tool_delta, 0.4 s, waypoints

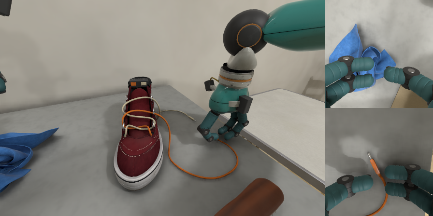R 143 249 276, 0 100 1, 92 -1 38, 13, tips 0 -15 129, 12 15 130, -12 15 130. L -257 96 194, -2 99 16, 62 14 -77, 11, tips 0 14 129, 12 -14 131, -12 -13 131. Base. Head -12 30. Camera 1058, 0 50 86, 100 0 0

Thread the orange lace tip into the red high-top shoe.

R500498506500500503499i500500500m500500500 L500500500t500500500i500500500m500500500 B500500500
